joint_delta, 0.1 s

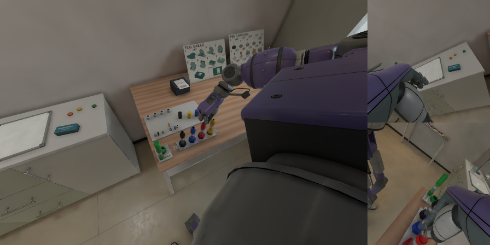R joints 76 99 -87 107 129 -54 -89, 289 -389 141, -1 0 -100, 26 97 0, 0, tips 14 39 125, 17 50 125, 6 44 69, -10 41 61. L joints 96 60 -38 117 73 -106 44, 447 264 445, 0 0 -100, -100 0 0, 96, tips 15 12 123, 21 -106 124, 4 -106 125, -13 -107 122. Torso joints 496. Base. Head -45 50. Camera 104 -54 577, 45 -45 -77, -71 -71 0

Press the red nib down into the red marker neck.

R499491500488501499497500t500505499i500499500m500500502r500500502 B500500500
